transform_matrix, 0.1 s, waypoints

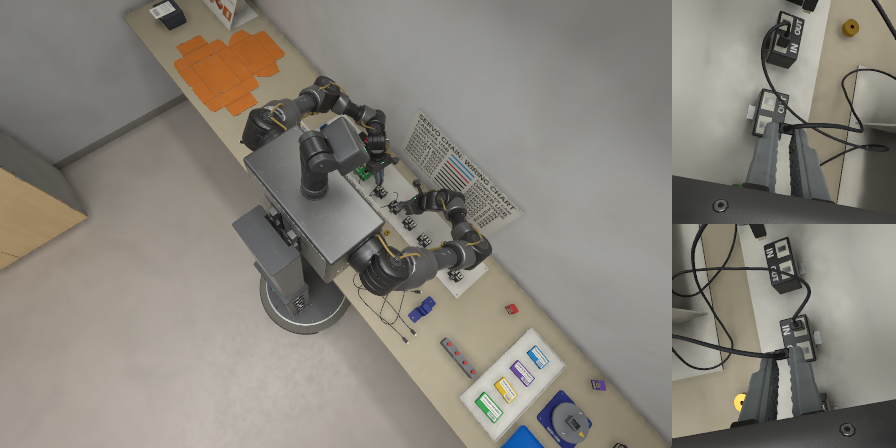R 477 -80 890, -13 47 -87, 99 -2 -16, 12. L 479 69 888, -14 -47 -87, -99 1 15, 12. Base. Camera -178 -281 2284, 25 21 -94, 77 -64 6
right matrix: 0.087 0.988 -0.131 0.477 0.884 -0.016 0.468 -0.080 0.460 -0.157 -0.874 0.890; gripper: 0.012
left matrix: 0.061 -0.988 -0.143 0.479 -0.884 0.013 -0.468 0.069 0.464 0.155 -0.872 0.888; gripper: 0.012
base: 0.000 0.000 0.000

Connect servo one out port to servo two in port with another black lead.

right matrix: 0.022 1.000 -0.007 0.485 0.884 -0.016 0.468 -0.081 0.468 -0.017 -0.884 0.877; gripper: 0.000
left matrix: -0.005 -1.000 -0.019 0.487 -0.884 0.013 -0.468 0.068 0.468 0.015 -0.884 0.875; gripper: 0.000
base: 0.000 0.000 -0.001
